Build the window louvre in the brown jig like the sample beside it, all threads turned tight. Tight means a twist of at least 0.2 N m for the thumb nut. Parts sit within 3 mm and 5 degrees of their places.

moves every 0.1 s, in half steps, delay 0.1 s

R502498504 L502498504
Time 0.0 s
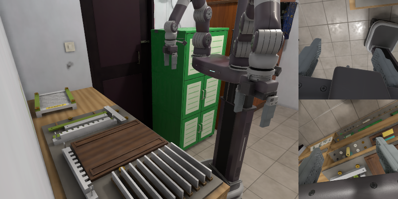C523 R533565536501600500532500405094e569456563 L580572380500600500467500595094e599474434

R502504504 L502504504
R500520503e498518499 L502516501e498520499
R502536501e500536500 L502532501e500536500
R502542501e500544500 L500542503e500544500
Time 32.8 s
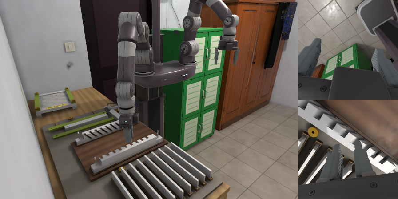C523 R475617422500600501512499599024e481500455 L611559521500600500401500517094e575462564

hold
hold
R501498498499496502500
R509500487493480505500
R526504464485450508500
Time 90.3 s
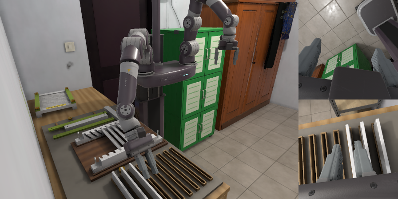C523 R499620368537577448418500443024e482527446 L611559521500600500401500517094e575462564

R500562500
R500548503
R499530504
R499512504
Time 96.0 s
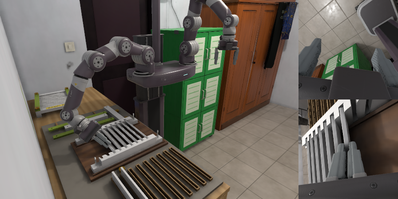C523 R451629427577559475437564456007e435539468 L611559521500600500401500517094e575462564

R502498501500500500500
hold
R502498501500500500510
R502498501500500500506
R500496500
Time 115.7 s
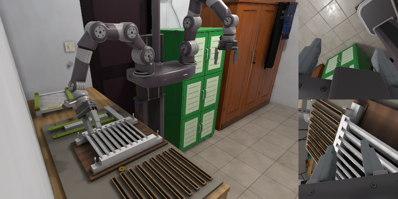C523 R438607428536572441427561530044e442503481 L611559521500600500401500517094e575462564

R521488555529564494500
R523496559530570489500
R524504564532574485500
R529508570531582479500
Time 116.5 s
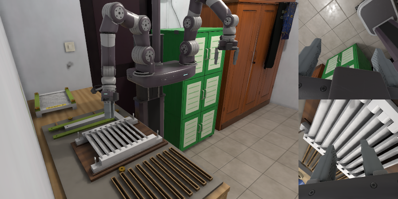C523 R450609457500592460520539590044e459488489 L611559521500600500401500517094e575462564

R520510544513552479500
R512506523508528488500
hold
hold
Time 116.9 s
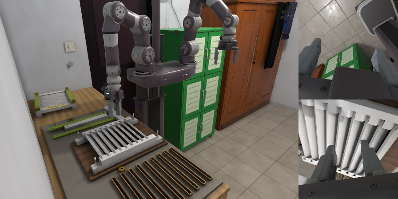C523 R454611465500595468553528580044e460487490 L611559521500600500401500517094e575462564

R500498500500500500500
hold
R499500502
R479502506502512501500
R430506519510544501500
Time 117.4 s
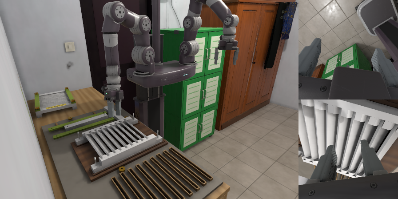C523 R452611465499595468555527579044e460488490 L611559521500600500401500517094e575462564

R371510544518586500500
R337512578522624496500
R335508608520652489500
R358504621516662482500e431520546
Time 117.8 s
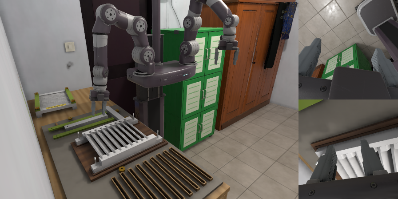C523 R425613477486598487595517525044e451489492 L611559521500600500401500517094e575462564

R392500613508656478500e446524556
R427494587499632480500e460522555
R456494560495596485500e468516543
R479496530497554492500e482510524
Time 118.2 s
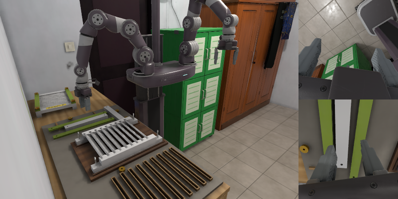C523 R404614498498600501570502428044e436494503 L611559521500600500401500517094e574462565

R494498510500520497500e493504508
Re500500500
hold
hold
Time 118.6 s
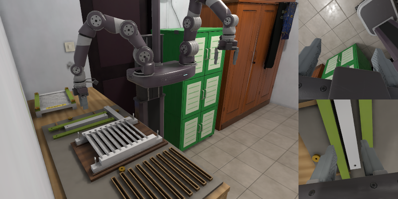C523 R402614500501600500558499418044e434496507 L611559521500600500401500517094e575462564

R502518501
R502542501
R503564500
R503576500
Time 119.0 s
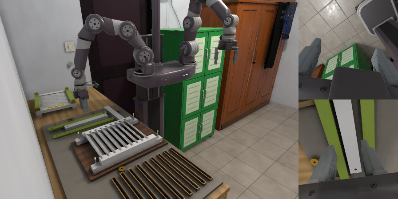C523 R402620500501600500558499418044e432499506 L611559521500600500401500517094e574462564

R503570500
R503558500
R503540500
R502524501
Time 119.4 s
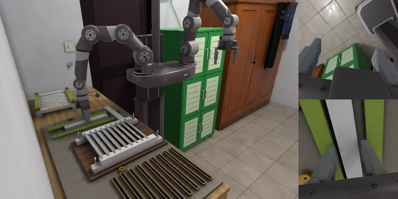C523 R402636500501600500558499418044e425513505 L611559521500600500401500517094e574462564

hold
R503502500
hold
hold
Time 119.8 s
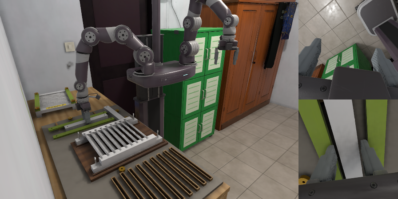C523 R402637500501600500558500418044e424514505 L611559521500600500401500517094e575462564

R503502500498500499460
R503502500498500499460
R503502500500500500464
hold
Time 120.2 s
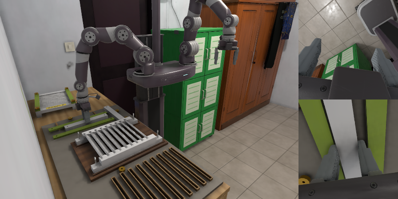C523 R402637500501600500558500418035e425514504 L611559521500600500401500517094e575462564

R503488500
R503464500
R506442487500492500500
R514432462500478500500
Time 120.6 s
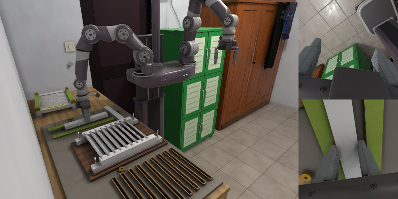C523 R402630499500600500560500420035e427508504 L611559521500600500401500517094e574462565

R521432442500466500500
R522432432498462499500
R522432429500460497500
R523432427501458498500
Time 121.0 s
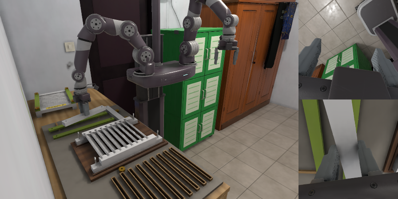C523 R406617487500600500577500436035e434499499 L611559521500600500401500517094e574462565

R526440424498456499500
R528450419498452499500
R529464411498450499500
R530480407498448499500
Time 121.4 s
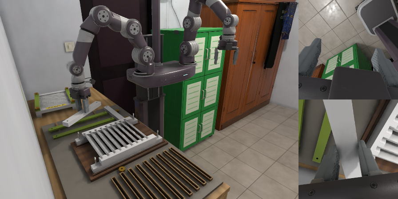C523 R412606470501600501594500466035e443491491 L611559521500600500401500517094e574462565

R532492406498446499500
R532500406497444500500
R530502404497444500500
R532506406500446500500
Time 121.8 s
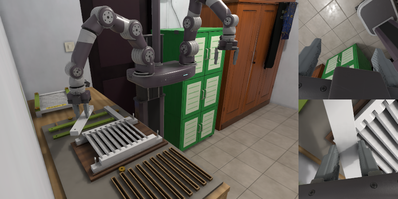C523 R418605449501600501600499507035e448492480 L611559521500600500401500517094e574462565

R532508406500446500500
R530510407497446500500
R528508419497452500500
R523506437498464499500
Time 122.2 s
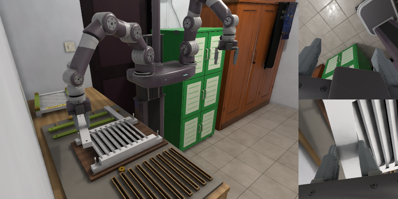C523 R425607427501600501587499549035e453500466 L611559521500600500401500517094e574462565

R513502461497478500500
R506500487497490500500
hold
R500498503
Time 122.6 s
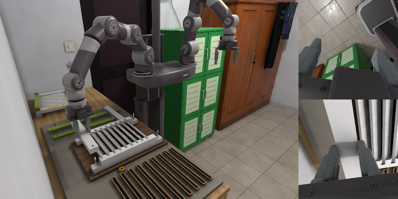C523 R427608422501600500582499558035e454502463 L611559521500600500401500517094e575462564

hold
R502506501
R500524503
R500534503
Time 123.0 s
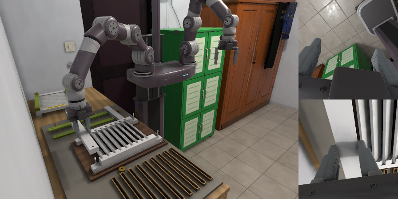C523 R426609422501600500582499558035e454503463 L611559521500600500401500517094e574462564

R500534503
R500528503
R500516503
R502508504
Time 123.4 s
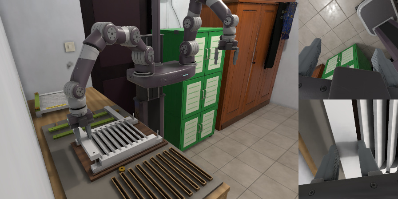C523 R426617422501600500582499558035e452509461 L611559521500600500401500517094e575462564

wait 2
R502496501
hold
R502500501
R502506501
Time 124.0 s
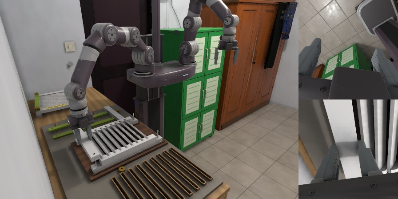C523 R426618422501600500582499558035e452509460 L611559521500600500401500517094e575462564

R502506501
R502502504
R503500503
hold
